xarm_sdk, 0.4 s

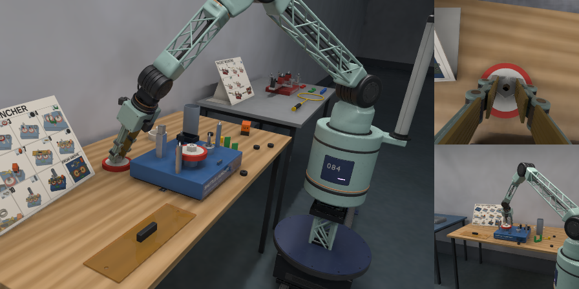R 710 -726 41, 0 -47 -88, -100 1 0, 32. Base. Camera 1625 92 570, -85 -39 -36, -45 89 9
arm.set_servo_cartesian([710.0, -725.8, 40.8, -179.8, -28.1, -90.9])
arm.set_gripper_position(157)
base.move(0.0, 0.0, 0.0)

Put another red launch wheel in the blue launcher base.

arm.set_servo_cartesian([709.6, -725.9, 42.8, -179.7, -28.1, -91.2])
arm.set_gripper_position(2)
base.move(-0.1, 0.0, 0.0)
